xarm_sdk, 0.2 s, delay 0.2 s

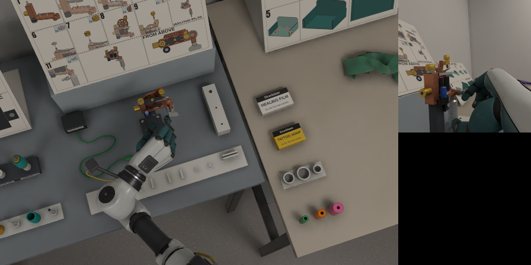R 529 -438 139, 45 -78 -43, -45 -62 65, 21, tips 15 21 124, 15 71 125, 6 43 74, -10 41 66, -21 39 59. Base. Camera 200 -209 1327, 19 -22 -96, -75 -66 0
arm.set_servo_cartesian([529.4, -438.0, 139.1, 123.8, -39.0, 7.0])
arm.set_gripper_position(183)
arm.move_thumb(15.1, 21.4, 124.2)
arm.move_index(15.2, 70.8, 125.4)
arm.move_middle(6.5, 43.5, 73.9)
arm.move_ring(-9.7, 40.5, 65.8)
arm.move_little(-21.3, 38.6, 59.2)
base.move(0.0, 0.0, 0.0)

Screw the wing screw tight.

arm.set_servo_cartesian([522.5, -452.1, 155.6, 123.6, -38.9, 7.1])
arm.move_thumb(15.1, 21.4, 124.0)
arm.move_index(15.5, 70.8, 125.4)
arm.move_middle(6.4, 43.5, 74.0)
arm.move_ring(-9.7, 40.7, 65.8)
arm.move_little(-20.8, 38.6, 59.1)
base.move(0.1, 0.0, 0.0)
